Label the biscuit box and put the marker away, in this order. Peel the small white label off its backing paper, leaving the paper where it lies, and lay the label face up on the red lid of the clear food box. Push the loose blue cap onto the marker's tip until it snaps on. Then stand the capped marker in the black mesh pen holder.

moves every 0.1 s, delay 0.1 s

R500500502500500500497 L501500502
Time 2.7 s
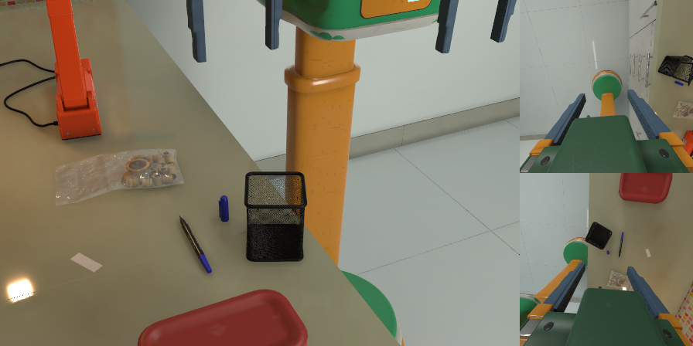C534 R492574420500600501409501459080e471523465 L568582441500600500409500459080e603530478

R498503500499502500500
R493507498498505501493
R487514496496510501500 L500500501
R481520494494514501494
R477524492492516501500
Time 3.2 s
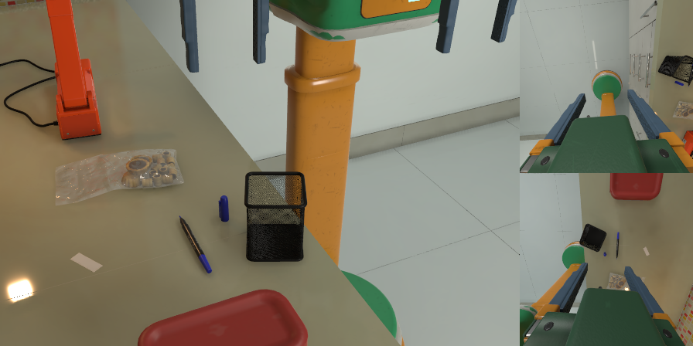C534 R487579417499600496404498472064e467527467 L568582441500600500409500459080e603530478

R476525491492517502493
R476525491492517502500
R475525491492518503493
R475525491492518503500
R475525491492518502493
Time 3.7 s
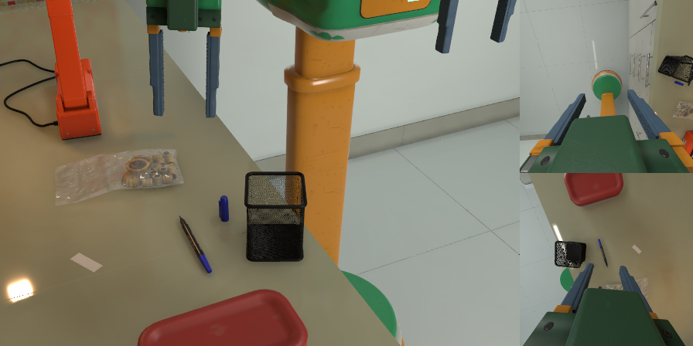C534 R474593412493598483400493504050e461533470 L568582441500600500409500459080e603530478

R474525491492518502500e497503503
R474525491492518502493e499502500
R474525492492518503500
R474524492492518503494
R474524492492518502500
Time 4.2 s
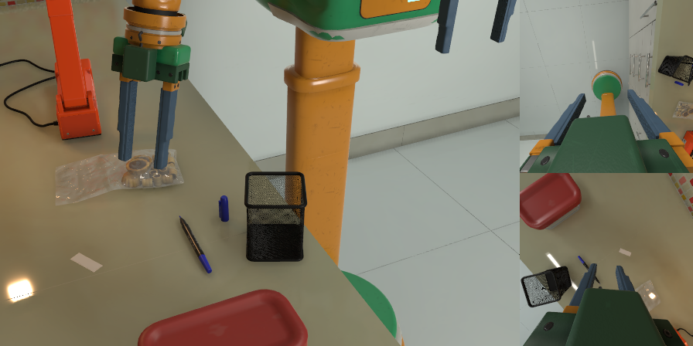C534 R460607406483595474407493537030e460535470 L568582441500600500409500459080e603530478

R473525492491518502493
R473525492491518502500
R474524492492518502495
R477523493493517502500
R482522495493515502500
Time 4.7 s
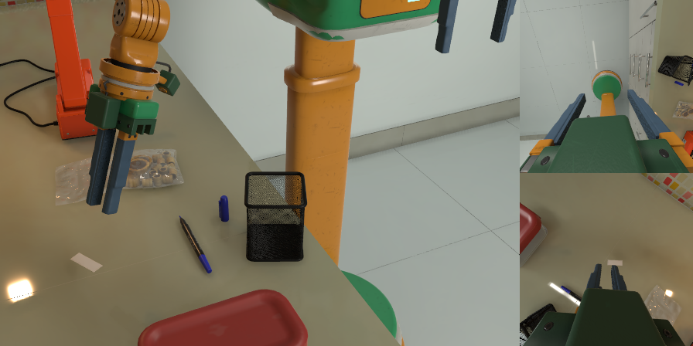C534 R446620401471591469424498565018e458542465 L568582441500600500409500459080e603530478

R487523497495511502500
R491526499
R495526500
R498524501499500501497
R499516501
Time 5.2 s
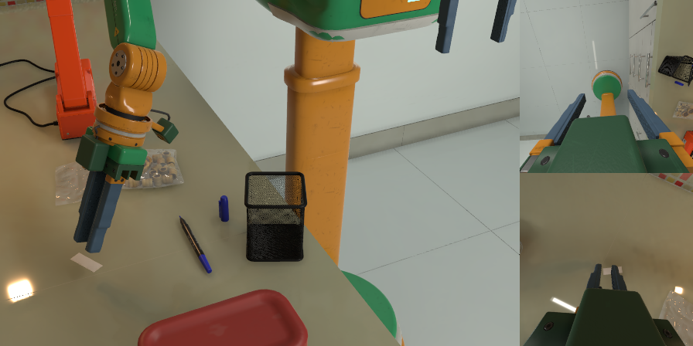C534 R442634400466589468431500572017e457551461 L568582441500600500409500459080e603530478

R500506502
R501500502
hold
hold
hold
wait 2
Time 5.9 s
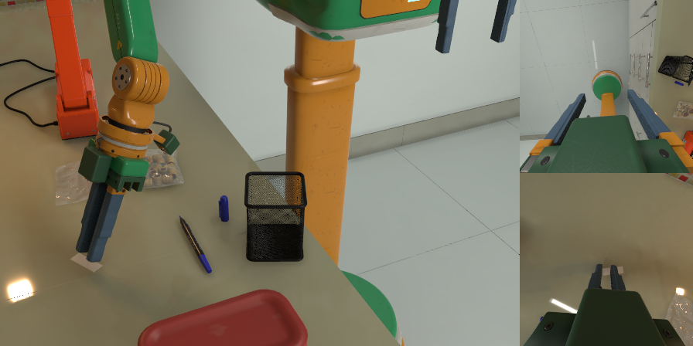C534 R442635400466588468431500572015e457553461 L568582441500600500409500459080e603530478

hold
R501499502
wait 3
R500501502
R499503502
R498504501
R497504501
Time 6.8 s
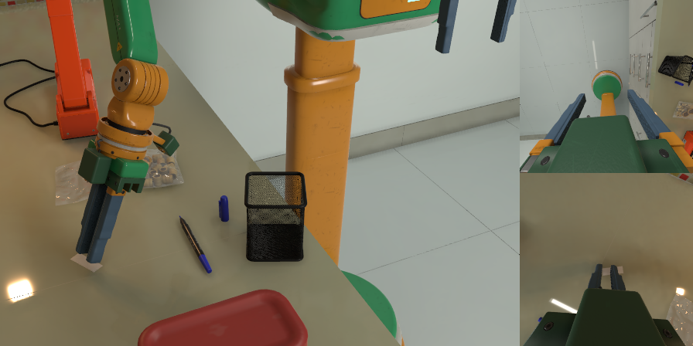C534 R441637400466588468431500572015e457553461 L568582441500600500409500459080e603530478

R498504501
R498504501
R499504501
R500505502
R501504502
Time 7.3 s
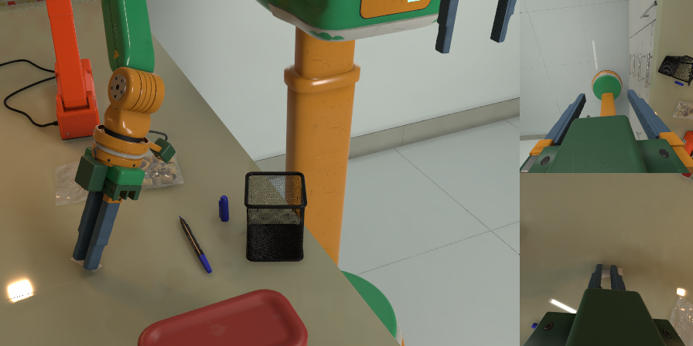C534 R440639400466588468431500572015e457555460 L568582441500600500409500459080e603530478

R501504501
R500504501
R500504502
R501499501
hold
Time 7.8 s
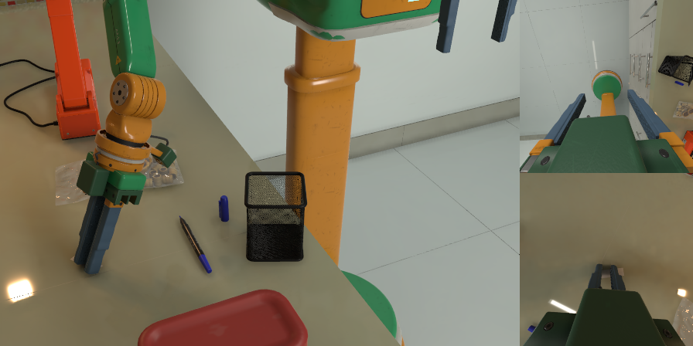C534 R440640400466588467431500572015e457557460 L568582441500600500409500459080e603530478

R500500501
hold
hold
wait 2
R500503502
R500505502
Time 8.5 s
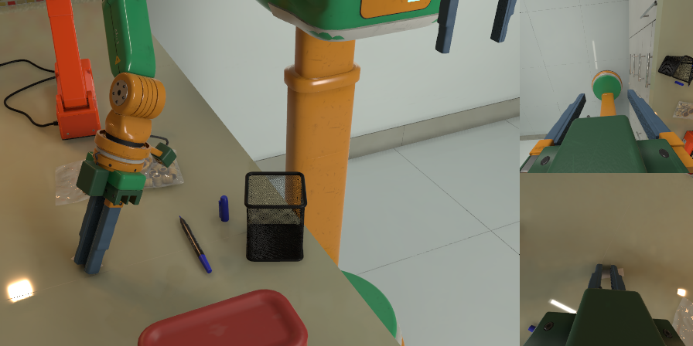C534 R440641400466588467431500572015e457557460 L568582441500600500409500459080e603530478

R500506502
R500507502
R500508502
R500509502
hold
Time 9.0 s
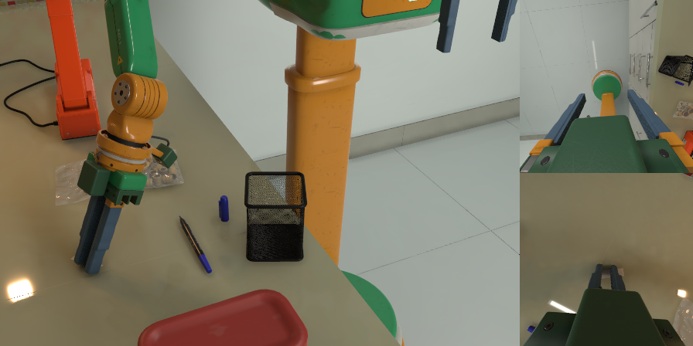C534 R440641400465587467431500572015e457557460 L568582441500600500409500459080e603530478

hold
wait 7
R500510502502500499500
hold
R500509502
hold
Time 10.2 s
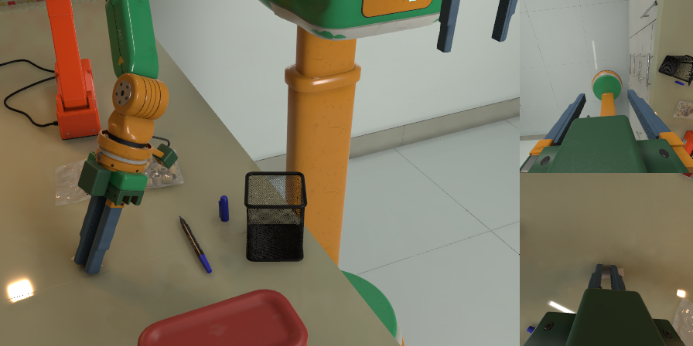C534 R440641400465587467431499572015e457558460 L568582442500600500409500459080e603530478

hold
hold
hold
R500509502502500499500
hold
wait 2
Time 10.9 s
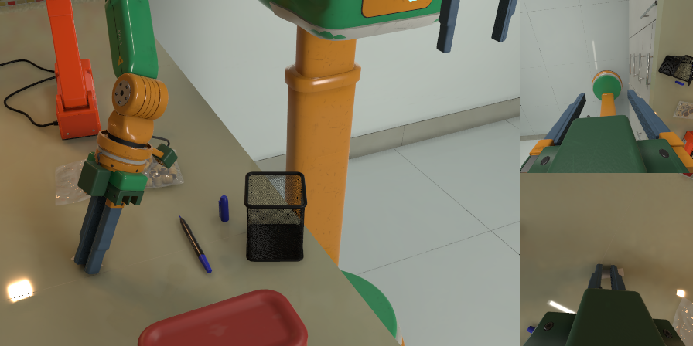C534 R440641400465588467431499572015e457558460 L568582441500600500409500459080e603530478

R500510502502500500500
hold
R500509502
hold
hold
hold
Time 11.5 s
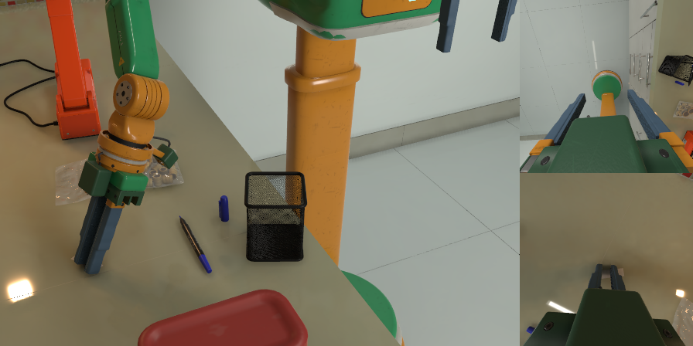C534 R440641400464587467431499572015e457558460 L568582441500600500409500459080e603530478

R500510502502500499506
hold
R501509501
hold
R501510501
hold
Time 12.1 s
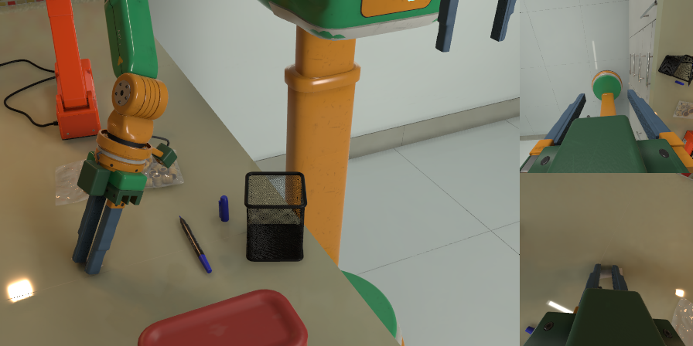C534 R440641400464588468431499572020e457558460 L568581442500600500409500459080e603530478

hold
hold
R501510501502500499506
R500509501
R500509502
hold
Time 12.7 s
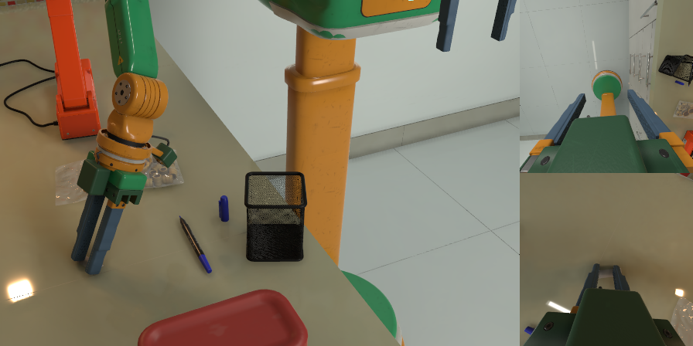C534 R439640401464588468431499572025e457558460 L568581442500600500409500459080e603530478

hold
hold
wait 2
R501509501502500499505
R500510502
hold
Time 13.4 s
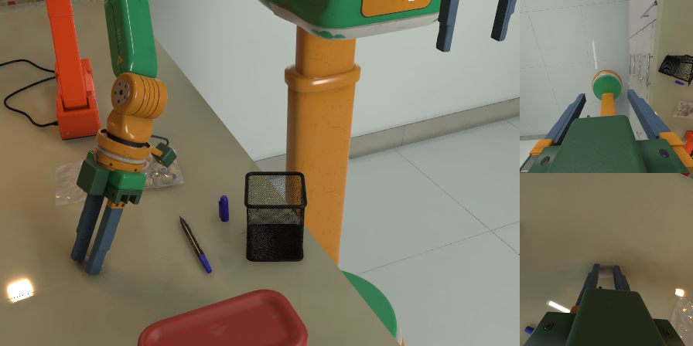C534 R439640401464588468431498573029e457557460 L568581442500600500409500459080e603530478

R500510501
hold
hold
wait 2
R500504500501500500500
R500505501
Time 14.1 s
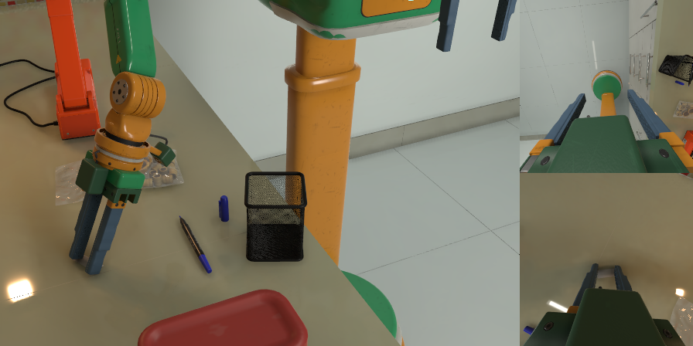C534 R439641401465588468431499573030e457557460 L568581442500600500409500459080e603530478

R500502501502499500500
R500498502
R500493502501500500500
R500488502
R501486503
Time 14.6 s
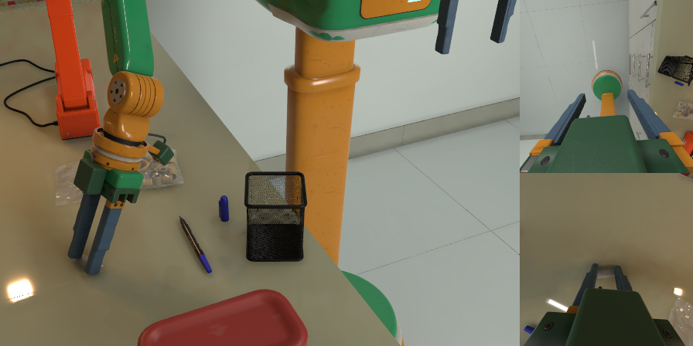C534 R439639401465588469431498572031e457554460 L567582440501600500409501459080e603530478

R501489502
R500494501
R500498501
hold
hold
